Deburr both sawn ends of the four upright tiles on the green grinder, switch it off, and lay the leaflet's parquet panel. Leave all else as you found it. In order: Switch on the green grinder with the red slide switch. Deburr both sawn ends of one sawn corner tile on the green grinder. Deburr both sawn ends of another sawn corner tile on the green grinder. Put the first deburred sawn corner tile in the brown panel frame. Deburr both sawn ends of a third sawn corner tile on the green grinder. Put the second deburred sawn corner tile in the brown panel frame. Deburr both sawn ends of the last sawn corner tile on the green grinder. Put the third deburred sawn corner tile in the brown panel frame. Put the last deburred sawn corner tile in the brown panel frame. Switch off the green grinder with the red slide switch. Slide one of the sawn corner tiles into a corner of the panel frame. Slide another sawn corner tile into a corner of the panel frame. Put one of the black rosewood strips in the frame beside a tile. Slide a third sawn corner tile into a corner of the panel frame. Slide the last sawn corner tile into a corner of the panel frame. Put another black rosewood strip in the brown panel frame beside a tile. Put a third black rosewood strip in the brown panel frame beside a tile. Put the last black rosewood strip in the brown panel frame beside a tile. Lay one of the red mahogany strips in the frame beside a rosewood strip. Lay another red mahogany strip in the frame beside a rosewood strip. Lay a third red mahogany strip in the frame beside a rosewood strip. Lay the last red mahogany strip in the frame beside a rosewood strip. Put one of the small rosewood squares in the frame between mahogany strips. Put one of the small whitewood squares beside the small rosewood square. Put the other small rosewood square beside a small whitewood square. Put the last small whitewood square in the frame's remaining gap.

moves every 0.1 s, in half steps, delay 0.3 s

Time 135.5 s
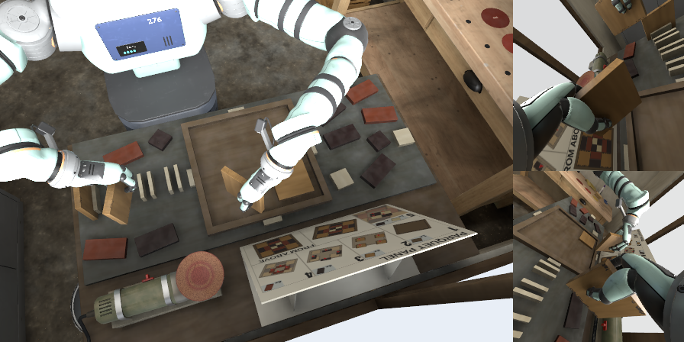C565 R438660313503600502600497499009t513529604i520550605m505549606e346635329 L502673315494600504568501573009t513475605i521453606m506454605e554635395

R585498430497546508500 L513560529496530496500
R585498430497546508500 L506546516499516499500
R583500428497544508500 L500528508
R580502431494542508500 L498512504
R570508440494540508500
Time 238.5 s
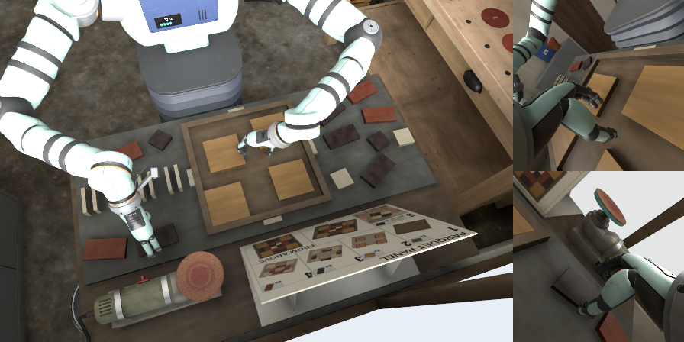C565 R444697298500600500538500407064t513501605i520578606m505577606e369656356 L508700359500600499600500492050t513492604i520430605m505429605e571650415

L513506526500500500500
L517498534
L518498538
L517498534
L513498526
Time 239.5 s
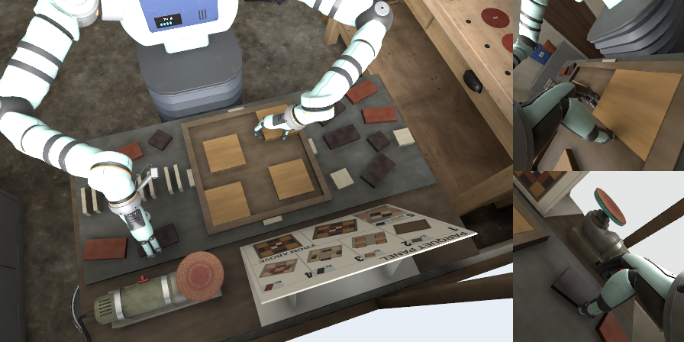C565 R444698298500600500538500407064t513501605i520578606m505577606e369656356 L517706374500600500600500491051t510492604i520428605m505429605e579651430

L493482493t500500501
L497470497t499500500
L499462501
L500468503
L500480503
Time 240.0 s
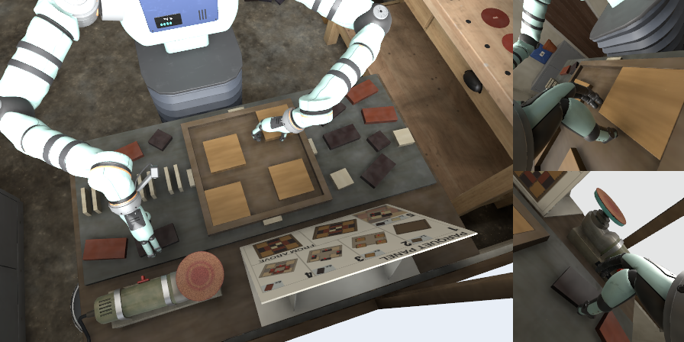C565 R444698298500600500538500407064t513501605i520578606m505577606e369656356 L516704371500600500600500491050t513492605i520429605m505429605e578650426

L499490501
L499494501
hold
hold
hold
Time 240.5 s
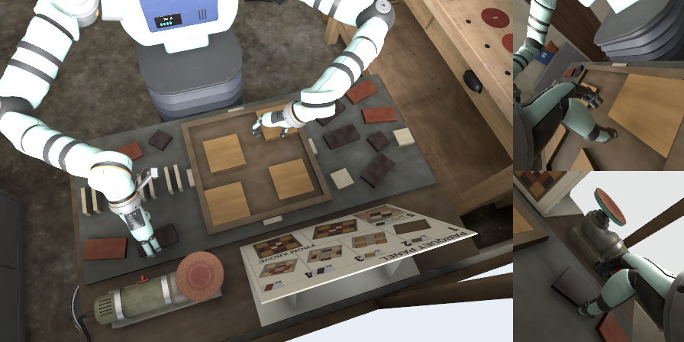C565 R444698298500600500538500407064t513501605i520578606m505577606e369656356 L516698371500600500600500491050t513492604i520429605m505429605e579647426

hold
R500496503
R501496504
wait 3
R499514501500498500500 L484498485500476500500
R501532501500494500500t500501500i500499500m500498500 L464500465500452500500
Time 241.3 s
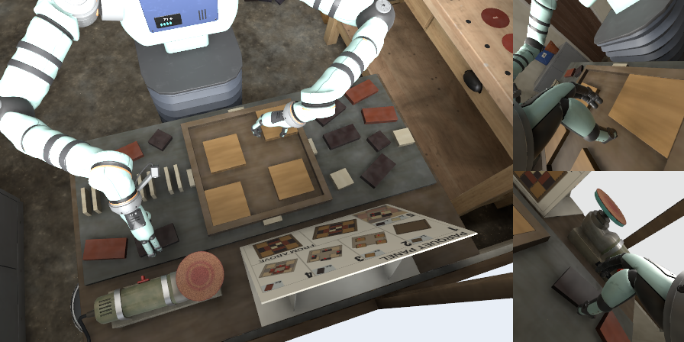C565 R444697299500600500538500407064t513501605i520578606m505577606e369656356 L516698371500600500600500491050t513492604i520429605m505429605e579647426

R501540501t500504500i500497500m500495500 L449502452500432500500
R499538501500496500500i500497500 L440500441500418500500
R497524503i500497500m500495500 L436500437497414500500
R499510501t500503500i500497500m500495500 L437504438496418501500
R500502503t500503500i500497500m500495500 L450520453496446501500
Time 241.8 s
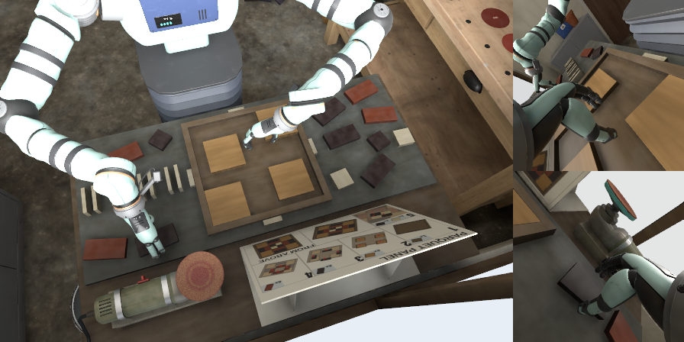C565 R444706298500600500541500409058t513504605i520575606m505574606e370660357 L506699361501600501592499538050t513492604i520429605m505429605e576647421

R500498503t500503500i500496500m500495500 L468534473496474501500
Rt500503500i500496500m500495500 L478528493
Rt500504500i500496500m500494500 L482512510499498501500
Rt500499500i500496500m501500500 L479502521
Ri500495500 L472498528
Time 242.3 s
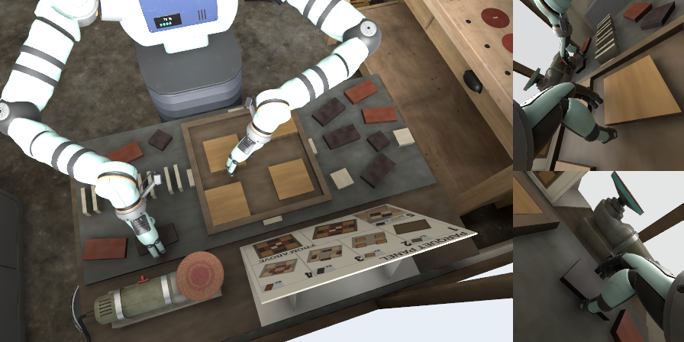C565 R444708298500600500541500409049t513507605i520570606m505567606e370661357 L494706350500600500568500573050t513492604i520429605m505429605e568651411

Ri500495500 L470498529
R500494503i500499500m500499500 L470498529
R500486503t500505500i500499500m500497499 L470498529
R500474503t500510499i500497499m499495498 L470496529
R500458503500496500500t501512499i499495499m499494498 L473496527
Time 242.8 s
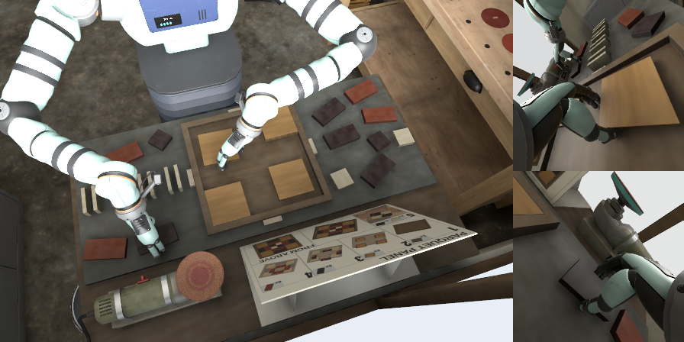C565 R444707299500600500541500409048t513505605i520565606m506567606e370661357 L487706356500600500568500573050t513492604i520429605m505429605e567654410

R503446506500488503500 L477498523
R513450521500466508500t501512499i499494499m500493499 L485498516
R524460535501442513500t500512499
R530476546501426516500 L507498499
R533490551502418517500 L516496494t502497501
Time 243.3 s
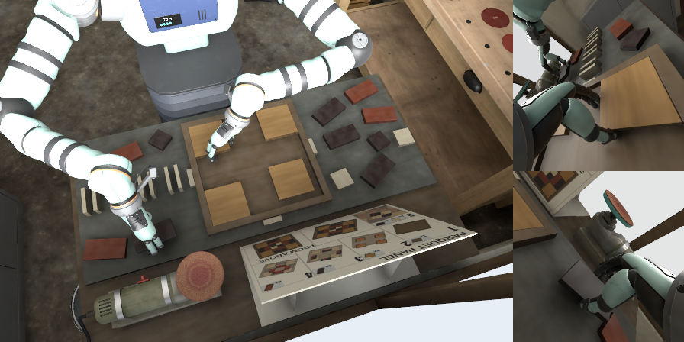C565 R445697300497600500552501415045t513508604i519565605m505565605e369656356 L481706362500600500568500573052t511494604i519429605m505429605e565655409

R534494556503416519500 L516490494i501500500
R537494556503414519500 L514480495t501499500
R535496554502416517500 L529470490
R533498551502420517500 L549466483
R527498545502434514500 L568476477t500501500
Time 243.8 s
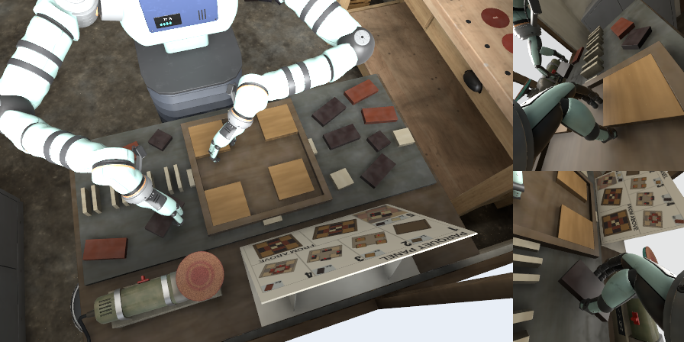C565 R453694313482598493595515474045t513507604i519565605m505565605e373653354 L484704361500600500568500573049t513491605i520429605m505429605e567653410

R519498534502452511500 L579488472
R512498519501474507500 L582496469
R504500507500490503500 L582500469
L579506472
L571512474
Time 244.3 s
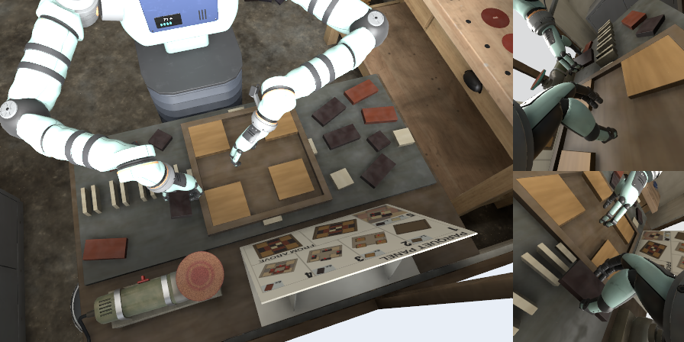C565 R460694323478596483593526525045t513507604i519565605m505565605e382652351 L503700354499600500568500573050t513492605i520429605m505429605e574646418

L543522485
L517530495
L516518494
L525504489
L529498485
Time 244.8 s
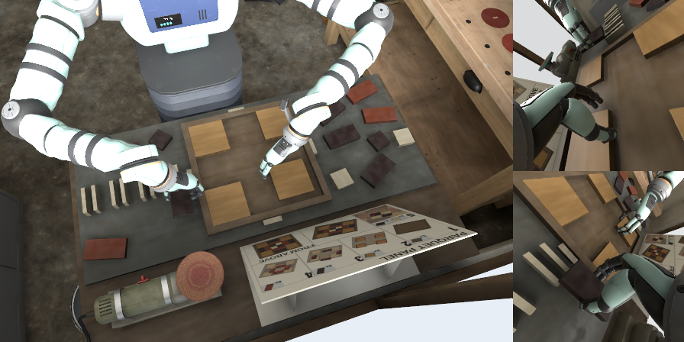C565 R460695323478596482593526526045t513507604i519565605m505565605e382652351 L518704348499600500568500573050t513492605i520429605m505429605e577647423

L531498486
L523496490
L513496494
Rt499512499m500494499 L500496500
L491498505t498499500
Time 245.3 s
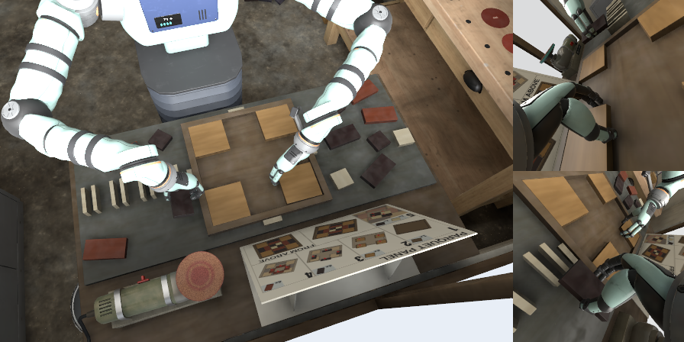C565 R460695323478596482593526526045t513507604i519565605m505565605e382652351 L525706344500600500568500573051t514492605i520429605m505429605e577648423

R500496503 L485498511t497499500
L481492512
L487474509t499500500
L497458505500496500500t500503500i500497500m500497500
L517450507500480500500t501507500i500493500m500493500
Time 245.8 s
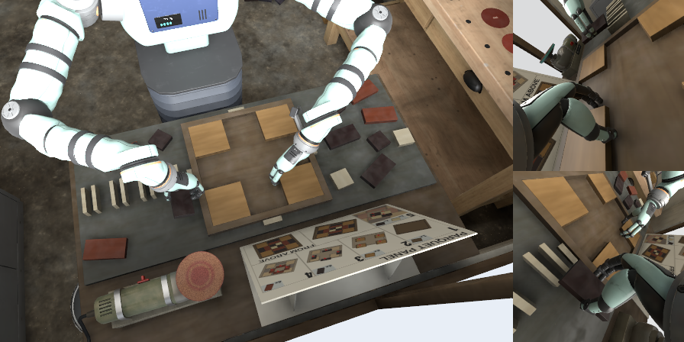C565 R460695323478596482593526526045t512508604i519565605m505565605e382652351 L524706345500600500568500573050t513492605i520429605m505429605e577648423

L536450511500458500500
L554464516500436500500
L568482519500422500500t500502500
L574490520500416500500
L572494521500416500500
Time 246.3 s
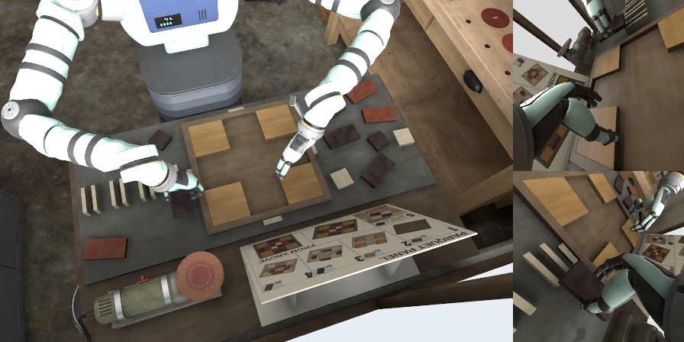C565 R460695323478596482593526526045t512508604i519565605m505565605e382652351 L530695347500600500543500590063t513498605i520423605m505423605e581639429

L567496518500422500500
L556498514501434499500
L535502509501456499500
L517504507501478499500
hold
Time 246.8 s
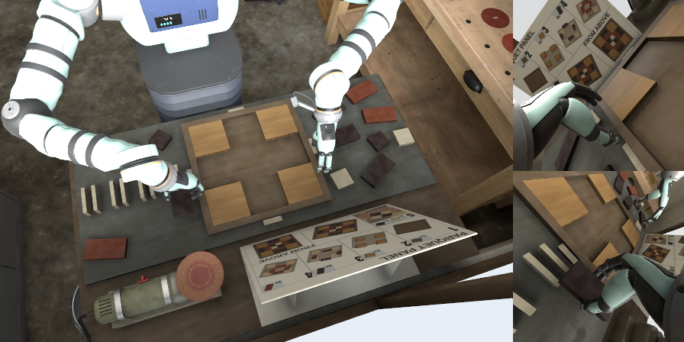C565 R460695323478596482593526526045t512508604i519565605m505565605e382652351 L548694352499600500477500597064t513499605i520422605m505423605e583636436

Rt501512500 L500500503
L499500501499500499500
hold
L497496503500500500500
hold
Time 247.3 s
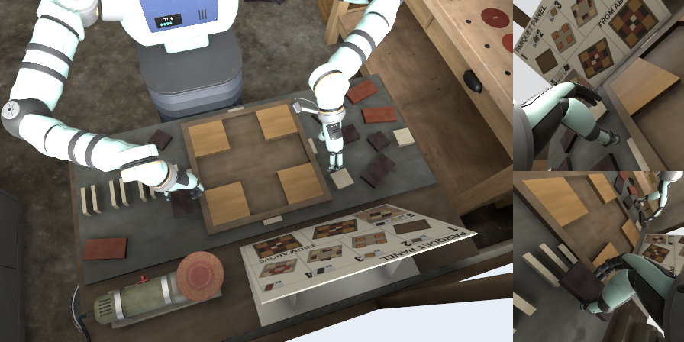C565 R460695323478596482593526526045t512507605i519565605m505565605e382652351 L552695353500600500463500593064t513499605i520422605m505423605e583636437

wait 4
L497496500
hold
hold
hold
B497504500
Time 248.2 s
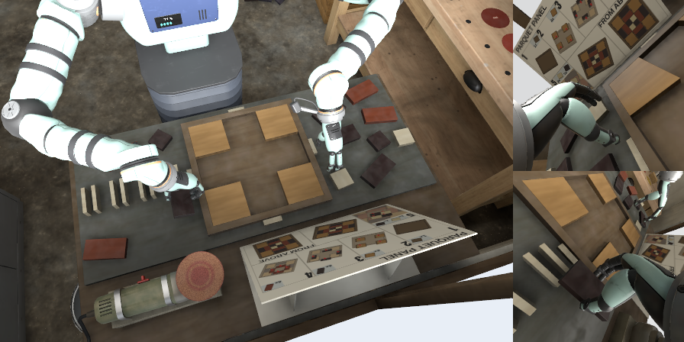C565 R460695323478596482593526526045t512507605i519565605m505565605e382652351 L551695352500600500463500593064t513499605i520422605m505423605e583636436

B490513500
B482525500
L506496513 B475536501
Rt502512499i500495500 B471540501
B472539501
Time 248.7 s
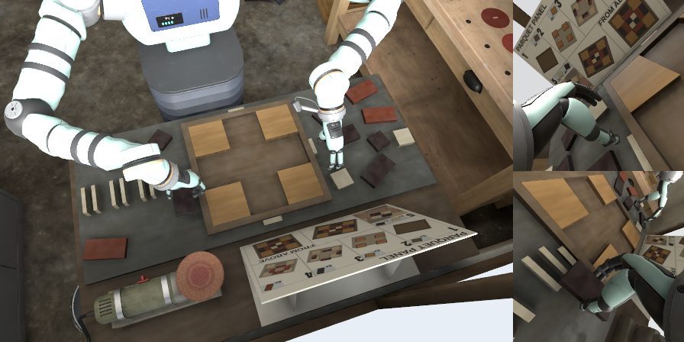C565 R463696327478596483593526526045t512507605i519565605m505565605e386652357 L554695357501600501463500593064t513499605i520422605m505423605e587636442

B477532500
B486519500
hold
hold
hold
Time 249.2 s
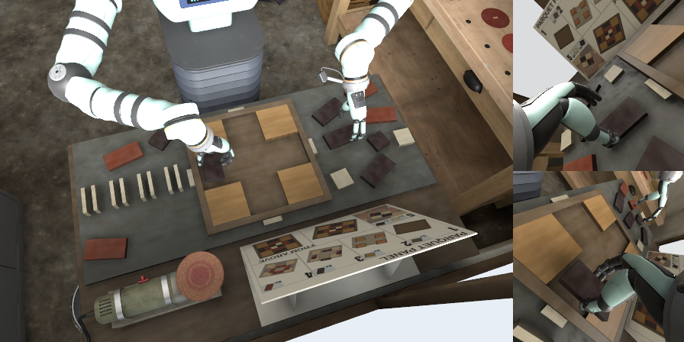C565 R479694347477596482593527526045t513508605i520566606m505565605e400653374 L570695377499600499463500593064t513499605i520422605m505423605e600636459

hold
hold
Rt499511499i500494499
hold
hold
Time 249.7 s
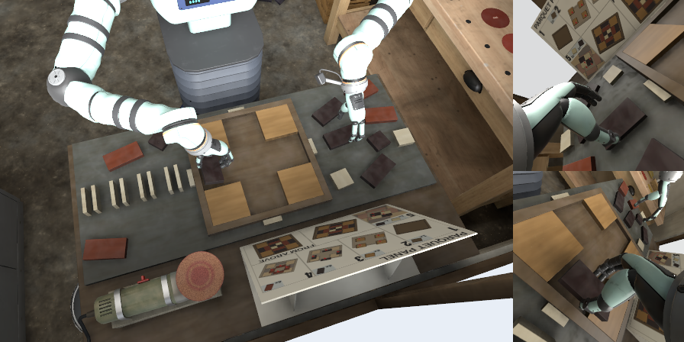C565 R477695345478596482593526526045t513508605i520566606m505565605e400652374 L569695375500600500462500593064t513499605i520422605m505423605e600636460

hold
hold
R497498503
R494502503
R492506500
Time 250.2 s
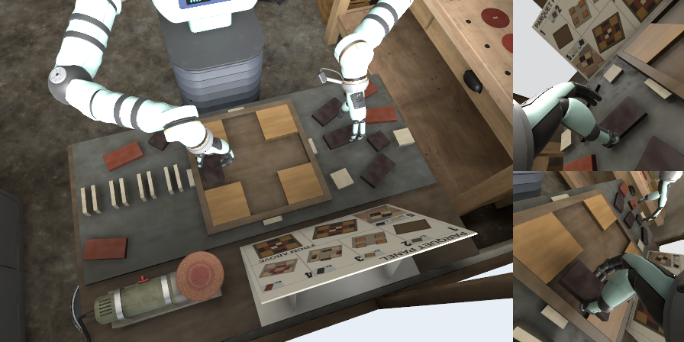C565 R477695346478596482593526526045t512507605i520565605m505565605e400652374 L569695376500600500463500593064t513499605i520422605m505423605e600636460

R492508500
R494506500
R497504500
hold
hold
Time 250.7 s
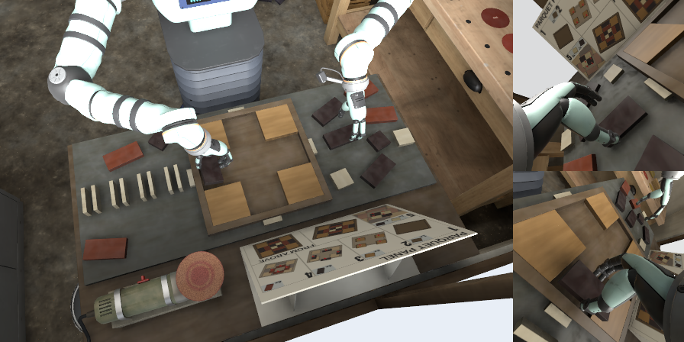C565 R476697346478596482593526526045t512507605i520565605m505565605e399654374 L569695376500600500463500593064t513499605i520422605m505423605e601636460

R498498504
Rt501512499
R499498501
hold
R499498501501500499500 L499500501
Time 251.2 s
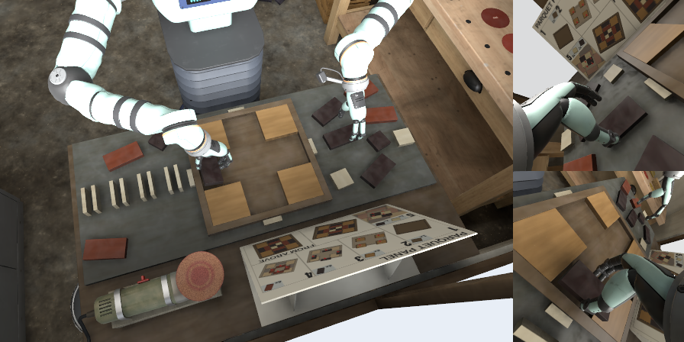C565 R476698346478596482593526526045t512507605i520565605m505565605e399654375 L569695376500600500463500593064t513499605i520422605m505423605e601636460

R504502499503500495500 L497514500500498500500
R509506498503500492500 L494528500t500498500i500502500m500503500
R509508498503500492500 L497540500500498500500t500496500i500505500m500505500
R506506497 L497546500500496500500m500505500
R501506501500500497500 L496536501t500496500i500505500m500505500
R498506504 L500522503t500496500i500505500m500505500
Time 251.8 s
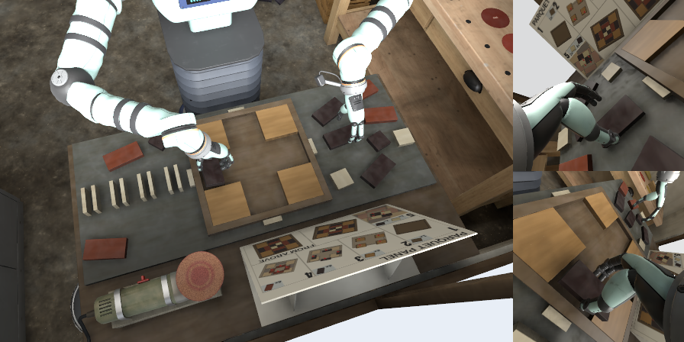C565 R478699345482597485594522527045t513507605i520565605m505565605e400656375 L569700375500600500462500592062t513498605i520423605m505424605e600640458

R498508504 L499508501t500496500i500505500m500505500
R498510504501500499500 L497500503t500496500i500505500m500505500
R499512501507500502500 Lt500496500i500505500m500505500
R499512499515500505500t501509499i499496499m500496499 Lt500501500i500502500m500499500
R500512497515500505500t500504500i500499500m500499500 Lt500496500m500501500
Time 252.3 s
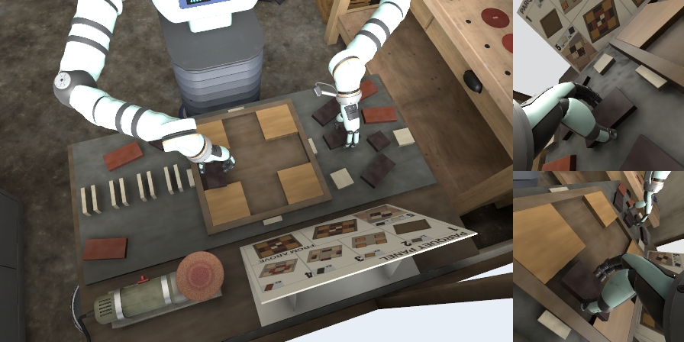C565 R478702345484598485594520527045t513507605i520565605m505565605e400659376 L569708375500600500460500592049t513493605i520431605m505432605e599644457

R499508499508500503500t500501500i500501500m500501500 Lt500491499i499502499m500503499
R497502500504500502500t500500501i500502500m500502500 Lt500488499i499504500m500506499
R494498500t500499500i500502500m500502500 L499494501m500505499
R489494499t500499500i500503500m500503500 L499488501t501489499i500507500m500507499
R483492499t500496500i500508500m500508500 L497476503
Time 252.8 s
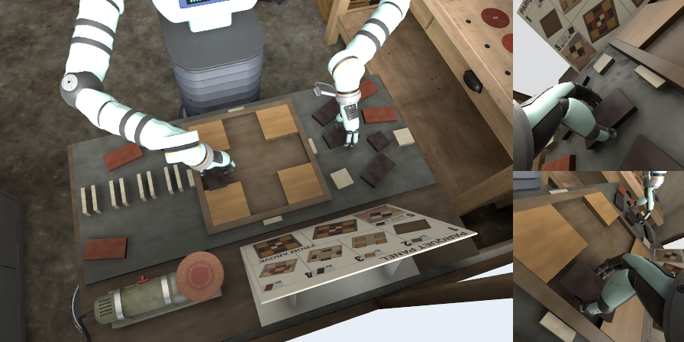C565 R478705345481598495594520529048t513505604i520565605m506565605e403659375 L568708375500600500460500592047t513492605i520433605m505433605e599644457

R479494497t500494500i500510500m500511500 L490448504
R478494496t500497500m500508500 L474426504t500488499
R479494495 L433446506506502500500
R483496496t500501500 L395476508510504499500
R490498498t500501500 L376494509514504498500e460506413
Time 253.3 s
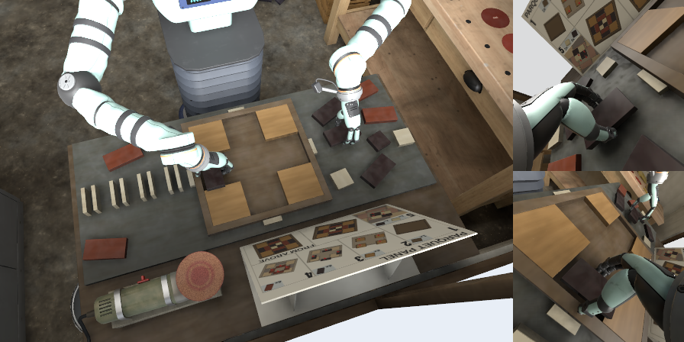C565 R475705343481598495594520529063t513500605i520575605m506576605e400658375 L567700376500600500460500592045t513491604i520434606m506434605e600639457

L373498509516504499500e446502403
R503498503 L373498509516506499500e439500405
R511496506 L373498511516506499500e427500407
R510482505 L373498511514504501500e419494412
R500468506 L376498512514504501500e411492419
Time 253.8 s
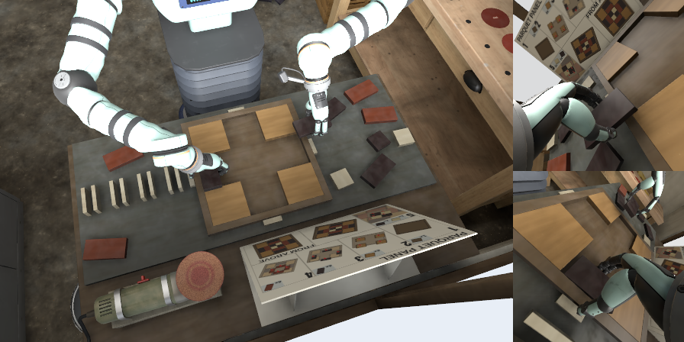C565 R472704343481598495594520529065t513500605i520578605m506579605e399658376 L542696378500600509463492592045t513491604i520434606m506434605e592639441

R465458512499510499500 L382500512514506501500
R428454519499526496500 L390500509513506499500
R398470524498550491500 L417502510508504500500
R380488527495572488500 L449504508506502500500
R375498528495582488500 L477504504
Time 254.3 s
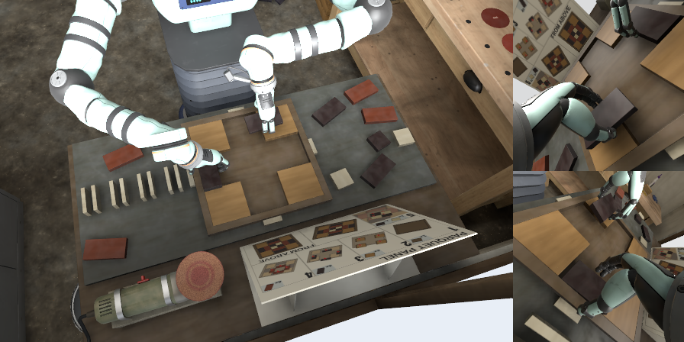C565 R469698344481598496595519523065t513501605i520578605m506578605e390654377 L505697380502597524468477592045t513491604i520434606m506434605e564636414

R378498529496582487500 L497502503
R381498529496580487500
R381498529496580490500 L504498502t502488499i499506499
R392500527496572490500
R411502523496560490500
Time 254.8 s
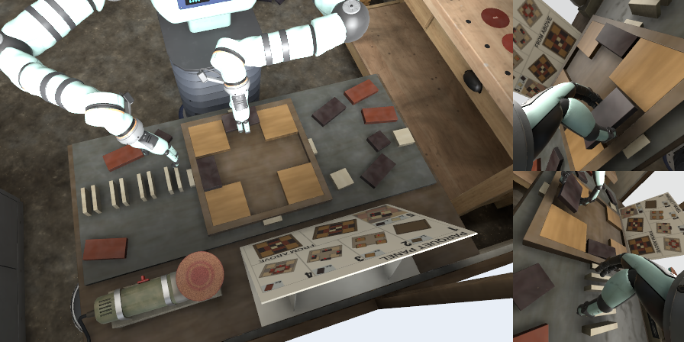C565 R440696350490600500592509462065t513501605i520578605m506578605e360646395 L495698381503596528469474591045t513491604i520434606m506434605e558637411

R444504515497538494500
R474504510500518497500
R493504504
R499500501
R500498503
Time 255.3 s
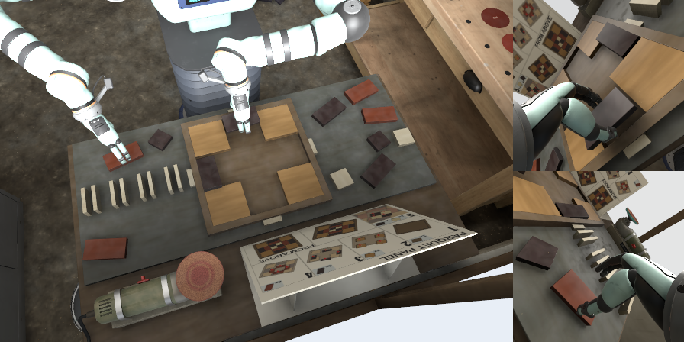C565 R414697356500600499556499417065t513501605i520578605m506578605e347624417 L495698381503596528469474591045t514491605i520434605m506434605e558637411

hold
hold
Lt499488499
hold
hold
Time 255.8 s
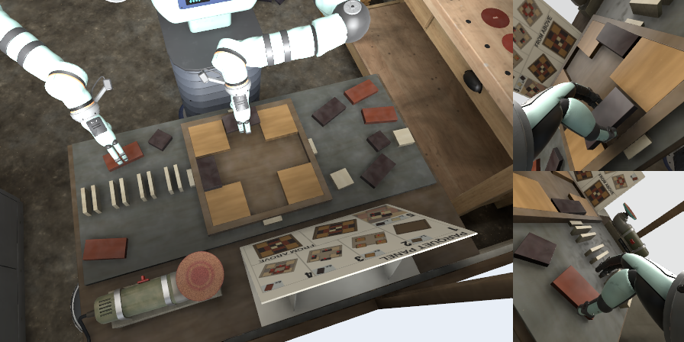C565 R413698356501600500553500415065t513501605i520578605m506578605e347623417 L495698381503596528469474591045t514491605i520434605m506434605e558637411

L503498503
R503496503
hold
L503496503
hold
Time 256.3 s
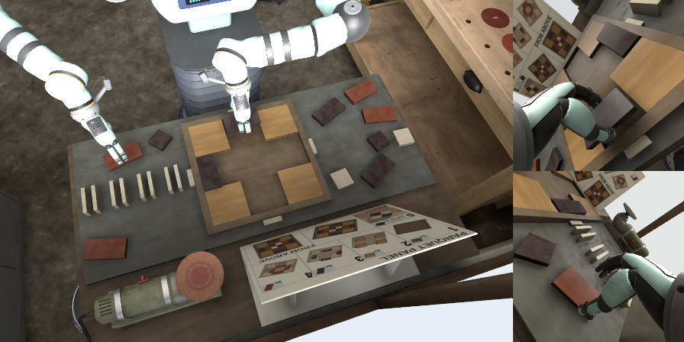C565 R413698356501600500553500415065t513501605i520578605m506578605e347623417 L495698381503596528469474591045t513491605i520434605m506434605e558637411

hold
R508488500
R521480497
R547484487501504501500
R571492480505508503500
R585496472510512505500
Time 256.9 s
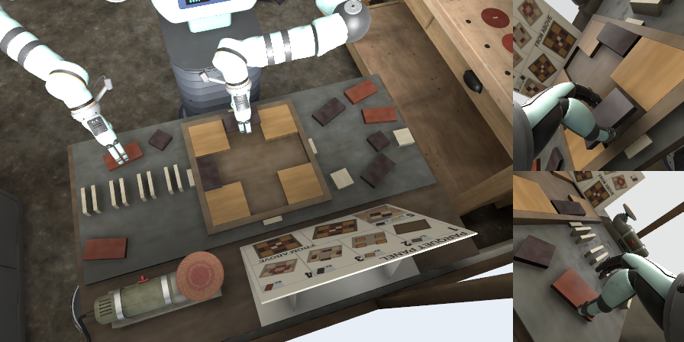C565 R415696356500600500553500415065t513501605i520578605m506578605e347624416 L495698381503596528469474591045t513491605i520434605m506434605e558637411

R592496471514514506500
R594496473515516508500
R595494474512516508500
R594494473512516508500
R591496472512516508500
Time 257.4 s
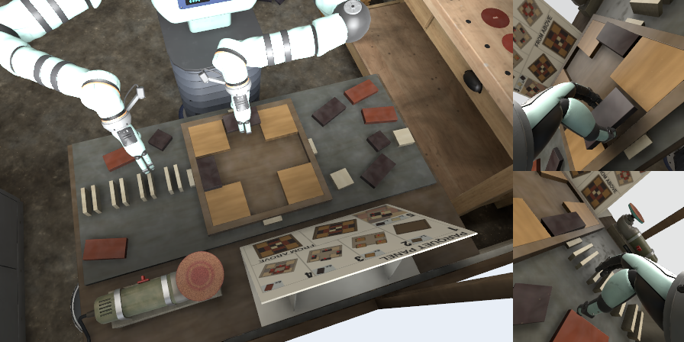C565 R437696348496599512543512410065t513501605i520578605m506578605e360647395 L495698381503596528469474591045t513491605i520434605m506434605e558637411

R591496472511514506500
R592496474510512505500
R589498474
R581500476
R556514485
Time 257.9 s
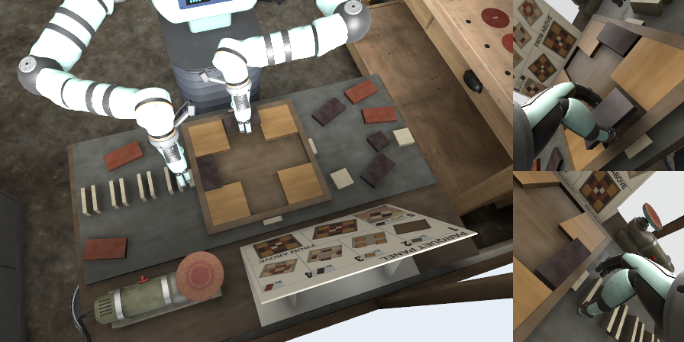C565 R463695341492597525529526408065t513501605i520578605m506578605e389651377 L495698381503596528469474591045t513491605i520434605m506434605e558637411

R530526495 Lt502488499
R510522499
R500510503
R497502511
R495498518
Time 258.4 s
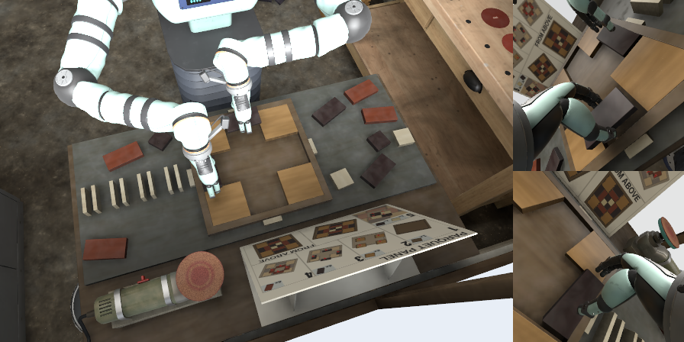C565 R476699337492597525528526408065t513501605i520578605m506578605e403655374 L496698381503596528469474591045t514491605i520434605m506434605e558637411

R493498519
R495498515
R498496510 Lt499488499
R501496504
R503496497
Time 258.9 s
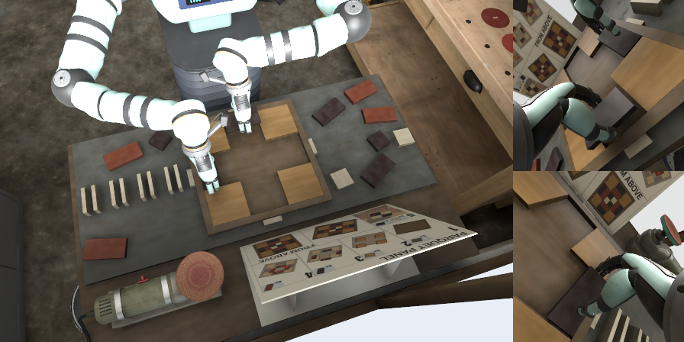C565 R475700340492597524529525408065t513501605i520578605m506578605e400655374 L496698381503596528469474591045t514491605i520434605m506434605e558637411

R503496492
R503494492
R502490496
R500480500
R500474503
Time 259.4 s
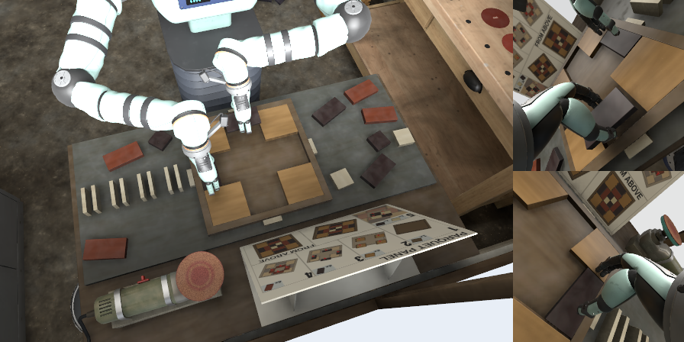C565 R475700339492597525529526408065t513501605i520578605m506578605e401655374 L496698381503596528469474591045t513491605i520434605m506434605e558637411

R500476503
R501482501
hold
hold
R500496503
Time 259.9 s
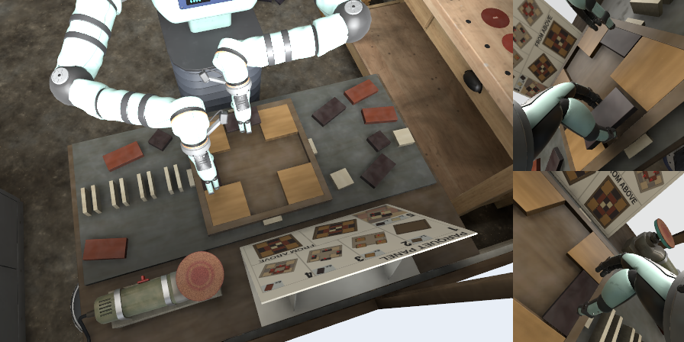C565 R475696338492597525529526408065t513501605i520578605m506578605e401653374 L496698381503596528469474591045t513491605i520434605m506434605e558637411

hold
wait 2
R475498511497498500500 L500500500
R445498520495494497500 L500502500
R414496526490490495500 L499504501497500500500
R390498536489486494500 L496506501
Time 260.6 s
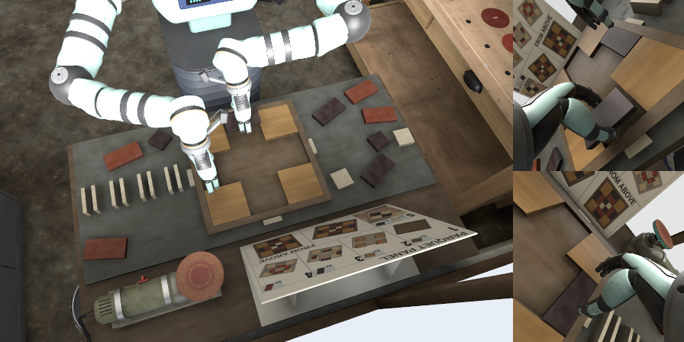C565 R473695339492597524529525408065t513501605i520578605m506578605e399652374 L496698381502596528469474591045t513491605i520434605m506434605e558637411

R380498540488486495500 L497506503
R379498539488486495500 L499508501
R379500539488486495500 L500510500
R379500539488486495500 L501510501499500501500
R383500537490486495500 L504512504495500510500
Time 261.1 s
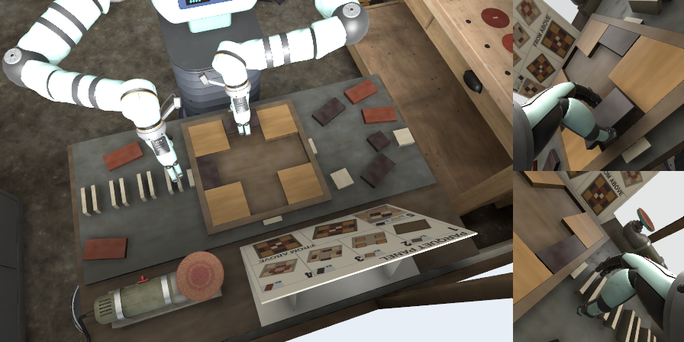C565 R445695347496599512541512410065t513501605i520578605m506578605e367649389 L495701381503596527469475592045t513491605i520434605m506434605e558639411

R393502537490486495500 L507512505495500515500t501491500i500504500m499505499
R422502527492490497500 L507508505496500514500t501497500i500501500m500502500
R451504517494494500500 Lt500501500i500499500m500499500
R478504509 L501498504500500503500t500501500i500499500
R493502504 L498496507t500502500i500498500m500498500e503508503
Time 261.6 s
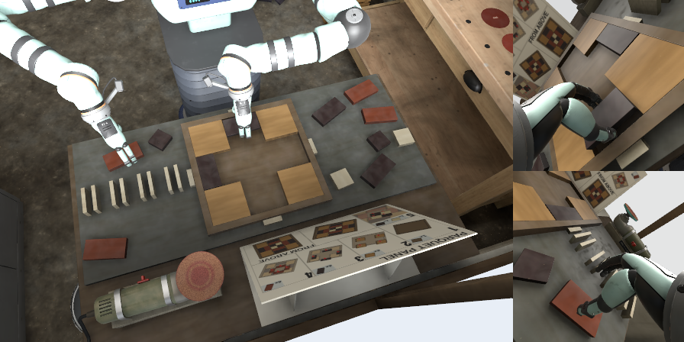C565 R416696356500600500552500415065t513501605i520578605m506578605e347627415 L495704381494597524471475592046t513492605i520434606m505434606e562644414

L497494511t500502500i500497500m500497500
R500498503 L496492517t500505500i500493500m500493500
L497494521t500506500i500491500m500491500
L497496521t500504500
L498496515
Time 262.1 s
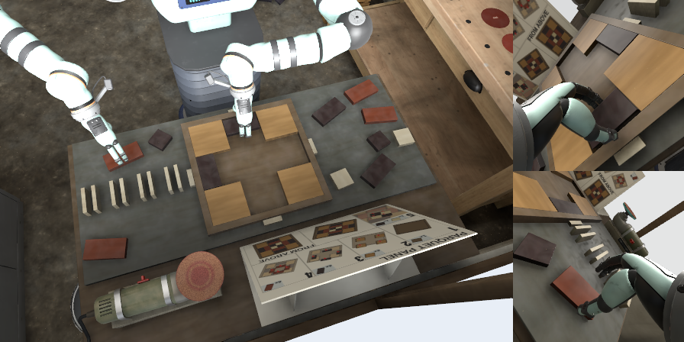C565 R413698356500600500553500415065t513501605i520578605m506578605e347623417 L495704382493597524471475592052t513495605i520430606m505430606e563645414

L498496510
hold
L501498501
L503498495m500501499
L505492490
